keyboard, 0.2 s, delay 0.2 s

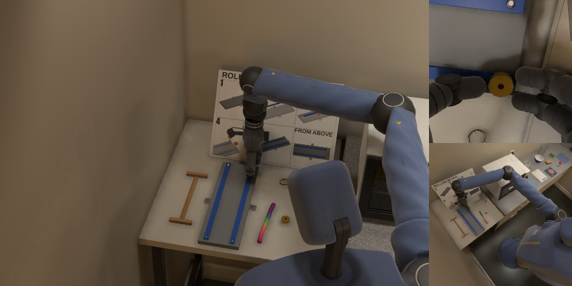R 126 1501 1712, 0 100 0, 16 0 99, 29, tips 0 -27 159, 15 25 160, -15 24 160. Base. Camera 1527, 0 63 78, 100 0 0

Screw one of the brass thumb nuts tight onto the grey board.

> a1 q5 x1
